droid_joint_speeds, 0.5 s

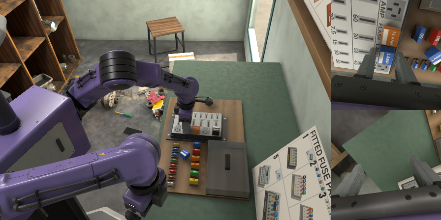R joints 140 6 55 78 115 98 -158, 489 2 293, 0 0 -100, 0 100 0, 94. L joints 134 -10 -47 119 71 -54 135, 366 463 75, 0 0 -100, 32 -95 0, 40. Torso joints 749. Base. Camera 701 -223 905, -39 61 -69, 88 47 -7

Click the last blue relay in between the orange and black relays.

[0.00, 0.00, 0.00, 0.00, 0.00, 0.00, 0.00, 0.00, 0.17, -0.13, 0.02, 0.05, -0.12, -0.11, 0.01, 0.58, -0.001, 0.000, 0.000, 0.000]
